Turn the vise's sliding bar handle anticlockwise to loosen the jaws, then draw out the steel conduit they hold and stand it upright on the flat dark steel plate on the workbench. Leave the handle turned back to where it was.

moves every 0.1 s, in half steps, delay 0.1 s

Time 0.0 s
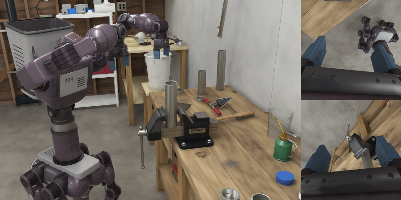C521 R458598620500600500559501581094e413565547 L515603701500600500441500419094e458556766

hold
R502508495503502501500 L498506496492502502500
R505520487510506502500 L495514489479504503500
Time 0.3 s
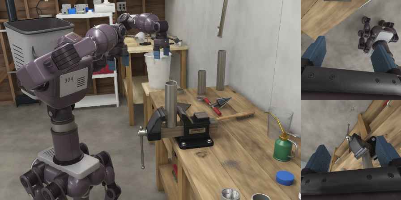C521 R458599620499600500559500581094e413566547 L515603701500600498441498419094e457556766

R508534474517512503500 L492524473466508507500
R511544466522516505500 L493532455454512510500
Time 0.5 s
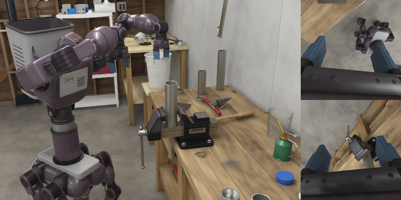C521 R459603618498600506562496578094e412570543 L514606698497599486439487422094e456556768

R513556457527518505500 L498536428446512512500
R515562451531522506500 L506536403442512513500
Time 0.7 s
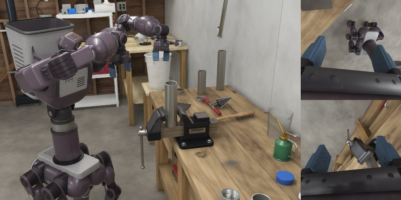C521 R460608613497599516568490573094e409577537 L513610691492594467436469429094e458560769

R514566445534524506500 L512530382449512514500
R515566442536526507500 L517520373460510514500
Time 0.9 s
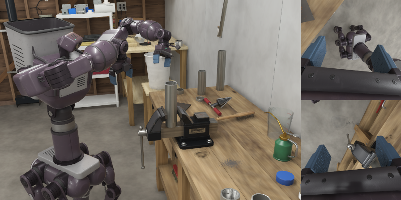C521 R462616608497596529574483565094e405586531 L515613678485585450435453440094e467568768

R515566442536526506500e447574447 L517512373473508513500
R514566443534526506500 L517506373483506510500
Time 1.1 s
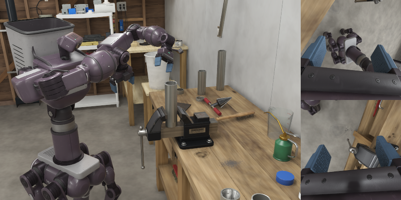C521 R463623601498591542581477554094e399594525 L516615665479578442436444448094e478580764

R514566443534526506500 L516500372493504508500
R515568441535526504500 L514496372500502504500e592578398
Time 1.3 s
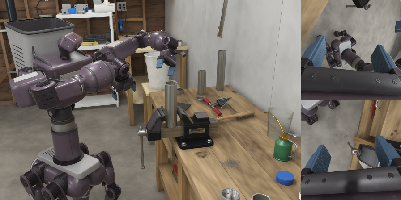C521 R465630595501585553586472543094e394602521 L518615651475576440437440451094e490592755

R513566441535528504500 L512492373507498501500e579548384
R512566444533528505500 L509488377513496500500e568528374
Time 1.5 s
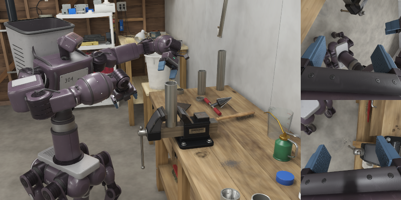C521 R466637589506577563590469530094e387610518 L519614638474577441438440449094e498598743

R513568448533528505500 L508488379521496497500e558510363
R515572447533528505500 L509488381528494494500e545492354
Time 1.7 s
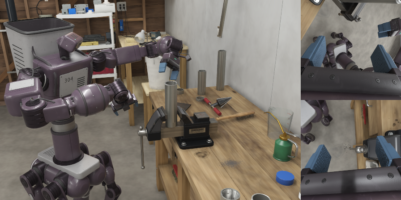C521 R467645583512569572593468516094e382618516 L520612624475581447438445444094e505599728

R514574449533528505500 L507484382537492490500e533472342
R513570452532528503500 L507478385546490485500e516454330
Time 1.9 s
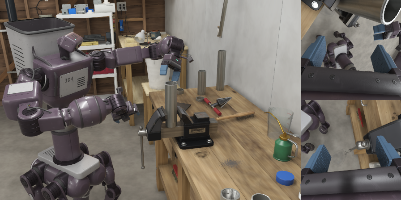C521 R469653578518560578595468502094e377626516 L521611611479588457438454436094e509596711

R512568459528526505500 L506480398551488481500e498446332
R513560466524522504500 L506482413552488478500e480442346
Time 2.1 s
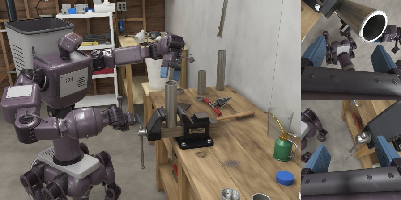C521 R470660573525551582595470489094e373633516 L522609600486596474438471427094e509591692

R509548476519518502500 L506484442545490479500
R506538484513514500500 L507490464534492482500
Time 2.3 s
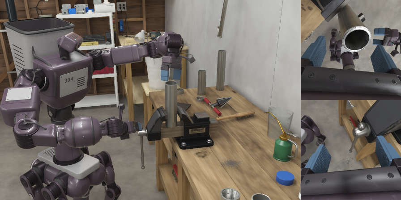C521 R471666570531545584594472480094e371638517 L522607592494599491440489421094e505585678

R505520491507508501500 L507496481521494488500
R502508499 L505498496
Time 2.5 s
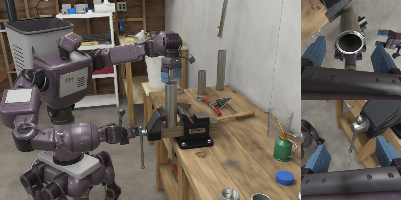C521 R472668569533543584593473476094e370641518 L522606590499600499441499419094e503583672

hold
R500500500500500500500
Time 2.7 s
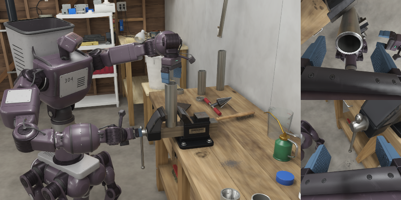C521 R472668569533543584593474476094e370641518 L522606590500600500441500419094e503583671

hold
hold
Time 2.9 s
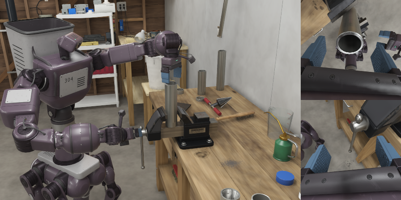C521 R472669569534542584593474476094e370641518 L523606590500600500441500419094e503583671

L500500500
L501500502
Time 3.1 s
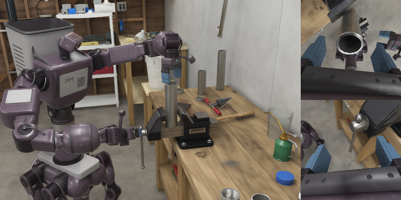C521 R472668569533542584593474476094e370641518 L523606590500600500441500419094e503583671

hold
hold
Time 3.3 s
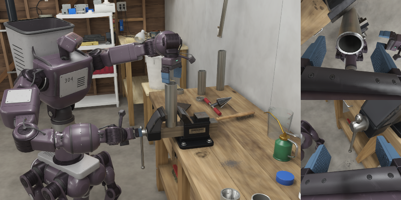C521 R472669569533543584593474476094e370641518 L523606590500600500441500419094e503583671

hold
R504524505507506501460 L498518501
R509552511515512504460 L497540503
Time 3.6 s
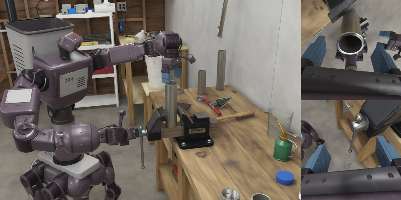C521 R472669569534542584593474476094e370642519 L523606590500600500441500419094e504583672

R514582520523516507460 L500562504
R518598525528520507500 L499566503
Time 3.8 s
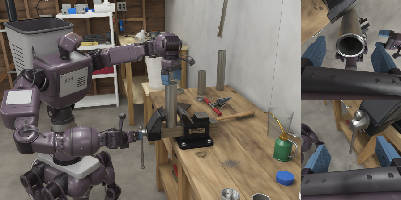C521 R473676571537537585592478469093e370649522 L522612591500600500442500419094e505587673

R519612533528522509460 L497558503
R524614537528522507465 L498542501500500500460
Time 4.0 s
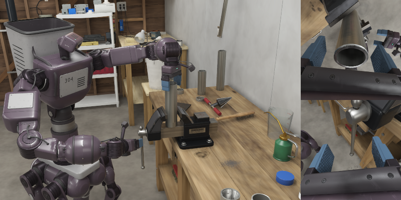C521 R475688574543529586590484460065e370659528 L522619591500600500441500419094e506591674

R529612544525522506500e516580574 L501522502500500500460
R533608549523520507500 L500508500500500500460
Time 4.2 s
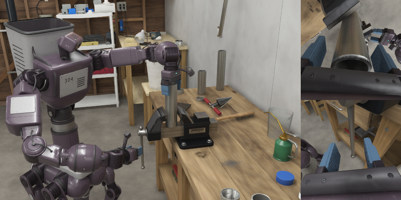C521 R478700578549521585587491452038e372668536 L522623591500600500441500419094e506592675

R536582550518514505500
R533560549511510504500 L500502500500500500460
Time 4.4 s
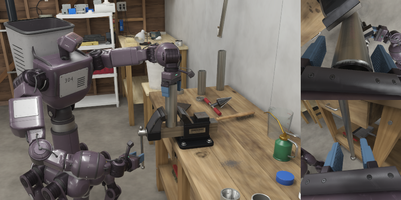C521 R481711584554516583584498446038e376675545 L522623591500600500441500419082e506592675

R532536540505506502500 L502500499500500500460
R525520535503502501462 L500500500500500500460
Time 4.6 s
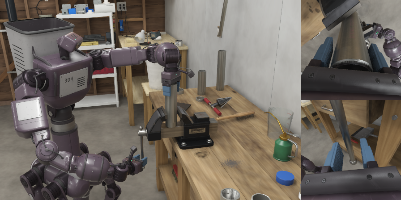C521 R485716589556514582582500443038e379677550 L522623591500600500441500419059e506592675

R514506522 L501500502500500500490
L501500502500500500490
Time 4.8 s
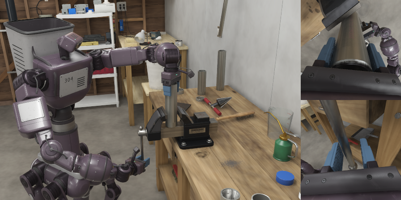C521 R488717592556513582582501443038e381678552 L522623591500600500441500419059e506592675

L501500502500500500490
hold
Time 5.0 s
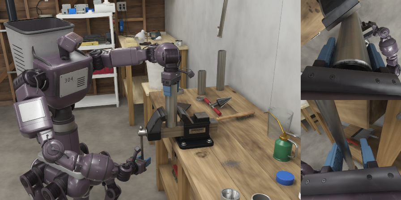C521 R488717593556513582582501443035e381678552 L522623591500600500441500419059e506592675

hold
hold
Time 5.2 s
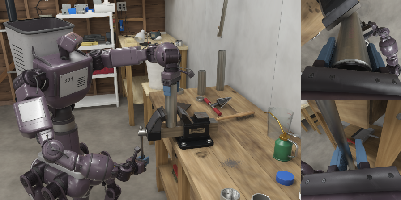C521 R487717593556513582582500443013e381678552 L522623591500600500441500419059e506592675

R505500496
hold
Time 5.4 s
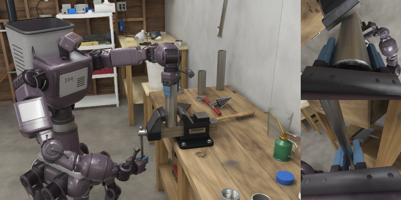C521 R487717593556513582582500443012e381678552 L522623591500600500441500419059e506592675

hold
R506502480487502500500
R508502461472502495500 L503500501
R511498429450502492500
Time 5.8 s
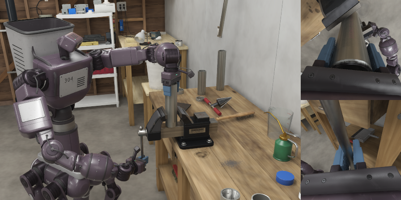C521 R487718592557516581582498443013e381677550 L522623591500600500441500419059e506592674

R516490409436500490500
R516476405431500490500
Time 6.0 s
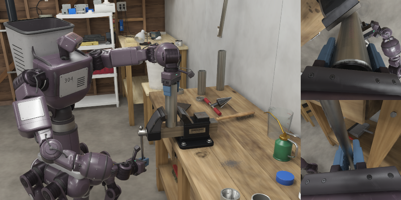C521 R489718583558531576582484444013e381670542 L522623591500600500441500419059e506592675

R515464407431500488500
R515450412429498489500
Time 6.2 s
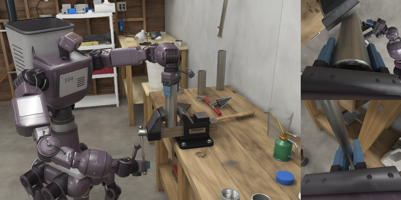C521 R490715573559547565581467451013e382660534 L522623591499600500441499419059e506592675

R512438422431498488500
R508438441442498489500e519380445
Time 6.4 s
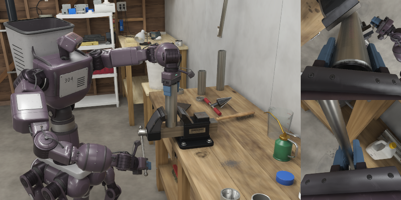C521 R492710563561561551579452462013e383647526 L522623591499600500441499419059e506592675

R504450461459498492500e517404466 L501498502
R501470482480496494500e509450485 L500484500
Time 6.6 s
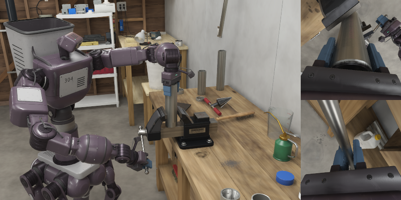C521 R493704557563568537577443472013e386635522 L522623591499600500441499419059e506592675

Re500488496 L502470499
L500454500
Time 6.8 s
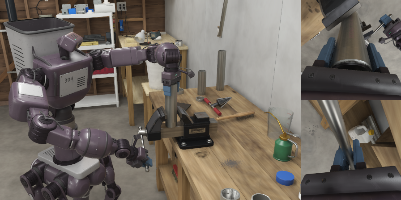C521 R493702555564569533577441476012e386633521 L522623591499600500441499419060e506592674

L498444501
L498444501
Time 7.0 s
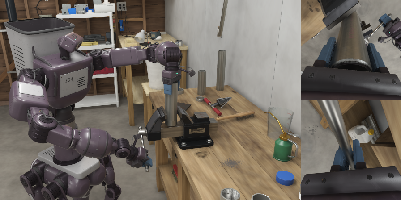C521 R493702555564569533577441476012e386632521 L522619591499600500441500419059e505589674

R497496503 L499442498e493468494
L500444500e493470494
